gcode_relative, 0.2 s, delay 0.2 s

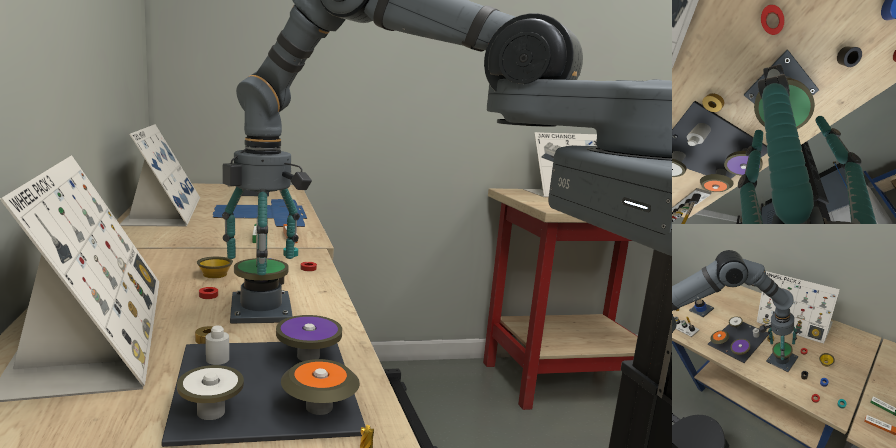R 515 -390 96, 0 0 -100, 0 -100 0, 110. Base. Camera 536 590 403, -15 -96 -23, -99 15 4

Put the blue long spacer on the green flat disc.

G91 G1 X-0.1 Y0.2 Z43.2
